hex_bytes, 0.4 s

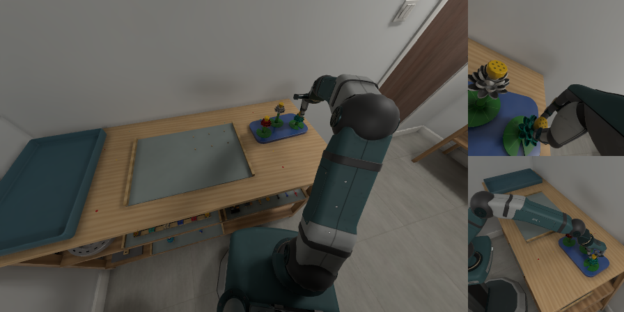R 353 512 673, 0 100 0, 27 0 96, 8, tips 15 31 125, 17 63 125, 7 45 69. Camera 616, 0 80 61, 100 0 0

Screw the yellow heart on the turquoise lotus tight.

801800800800800800D7B7C16FA8417EC8FA83F800800800
